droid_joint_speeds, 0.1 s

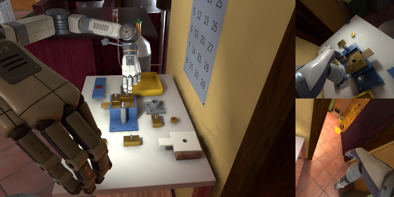R joints 97 13 -57 79 55 -106 52, 624 -35 399, 0 0 -100, 100 0 0, 96, tips 15 -12 123, 21 106 124, 4 106 125, -13 107 122, -28 104 102. L joints 83 92 -86 87 117 -76 -70, 413 543 128, -8 13 -99, -48 86 15, 42, tips 15 -19 125, 24 -75 125, 6 -75 125, -10 -40 66, -21 -39 60. Torso joints 638. Base. Camera 785 -161 598, -30 77 -56, 92 38 3

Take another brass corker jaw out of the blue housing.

[0.00, -0.01, 0.00, -0.01, 0.00, 0.00, 0.00, 0.00, 0.000, 0.000, 0.000, 0.000, 0.000, 0.000, 0.000, 0.000, 0.000, 0.000, 0.000, 0.000, 0.000, 0.000, 0.000, -0.03, -0.01, -0.03, -0.03, 0.02, 0.05, -0.04, 0.57, 0.000, 0.000, 0.000, 0.000, 0.000, 0.000, 0.000, 0.000, 0.000, 0.000, 0.000, 0.000, 0.000, 0.000, 0.000, 0.000, 0.000, 0.000, 0.00]
